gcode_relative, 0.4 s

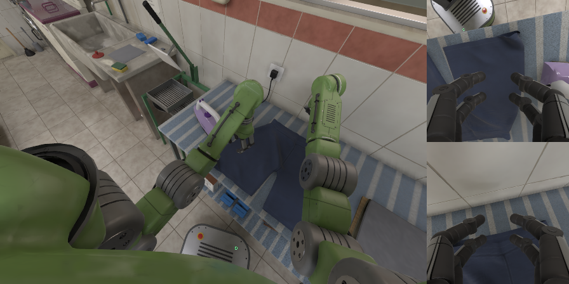R 739 -308 1000, 44 -35 -83, -62 -79 1, 37, tips 18 -27 147, 18 27 147, -18 27 146, -18 -27 146. L 479 23 993, 0 0 -100, 62 79 0, 37, tips 19 27 146, 18 -27 147, -18 -26 147, -18 26 147. Base. Camera 102 20 1548, 53 15 -83, 27 -96 0

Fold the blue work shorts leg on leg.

T1 G91 G1 X0.3 Y0.2 Z-0.2 A0.0 B0.0 C0.0 S37.4
T2 G91 G1 X0.3 Y0.2 Z-0.2 A0.0 B0.0 C0.0 S37.4
M100 (base) -0.6 5.3 9.5
